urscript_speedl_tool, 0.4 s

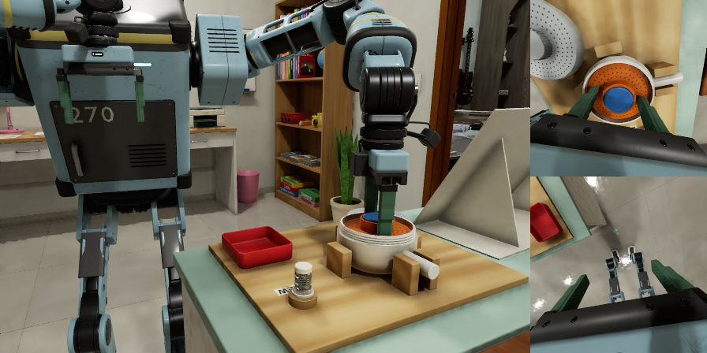R -291 44 691, 0 100 0, -96 0 -26, 110. L 183 208 584, 0 100 0, -1 0 -100, 70. Base. Camera 297, 0 22 97, 100 0 0

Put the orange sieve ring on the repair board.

speedl(in_tool([0.000, 0.000, 0.000, 0.00, 0.00, 0.00]), a=5) # right
rq_move(0) # right
speedl(in_tool([0.000, 0.000, 0.000, 0.00, 0.00, 0.00]), a=5) # left
rq_move(179) # left
set_base([0.000, 0.000, 0.000])
